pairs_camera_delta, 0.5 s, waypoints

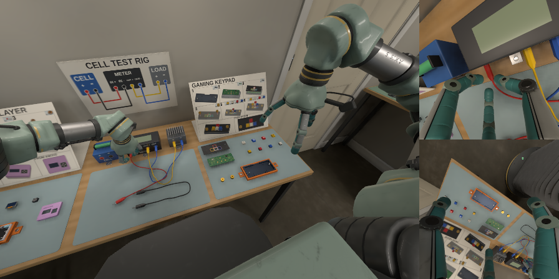R 238 -31 461, 0 71 71, -93 26 -26, 142, tips 0 -82 147, 71 41 147, -71 41 147. L -364 70 690, -28 49 83, 90 -18 41, 23, tips 0 19 146, 17 -10 146, -16 -10 147. Base. Camera 589, 0 -70 -71

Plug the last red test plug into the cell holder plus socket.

R: position x=+0 y=+0 z=+0 | L: position x=+10 y=+14 z=-47 rotation rx=+2.7 ry=-9.9 rz=-19.8 grip=+3 thumb thumb_x=+0 thumb_y=+1 thumb_z=+0 index index_x=+2 index_y=+0 index_z=+0 middle middle_x=-2 middle_y=+0 middle_z=+0 | base forward=+0 left=+0 turn_left=+0.0
